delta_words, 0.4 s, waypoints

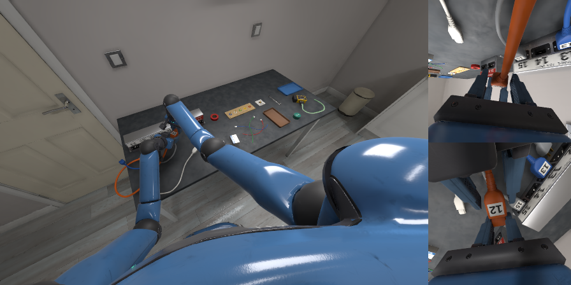R -221 641 563, -12 99 10, -93 -14 34, 28. L -238 645 514, 18 62 76, -93 -14 33, 49. Camera 779, 0 81 59, 100 0 0

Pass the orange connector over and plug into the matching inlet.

R up 1 near 1 tipaway 0 close 28 L right 4 down 4 away 10 tipaway 0
